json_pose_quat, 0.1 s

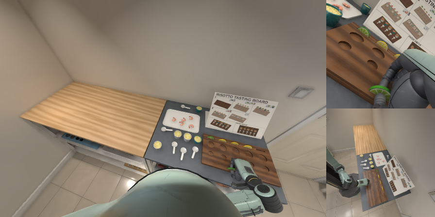R 401 -349 21, 13 2 -99, 99 -3 13, 1, tips 23 41 128, 25 68 130, 8 53 80, -13 50 72. Base. Camera 107 21 787, 66 18 -73, 26 -96 0
{"arm": {"position": [0.401, -0.349, 0.021], "rotation": [0.040, 0.716, 0.695, 0.054], "gripper": 0.001, "thumb": [0.023, 0.041, 0.128], "index": [0.025, 0.068, 0.130], "middle": [0.008, 0.053, 0.080], "ring": [-0.013, 0.050, 0.072]}, "base": [0.000, 0.000, 0.000]}

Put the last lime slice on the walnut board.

{"arm": {"position": [0.401, -0.351, 0.025], "gripper": 0.002, "thumb": [0.022, 0.041, 0.128], "index": [0.024, 0.071, 0.130], "middle": [0.008, 0.052, 0.087], "ring": [-0.013, 0.049, 0.078]}}
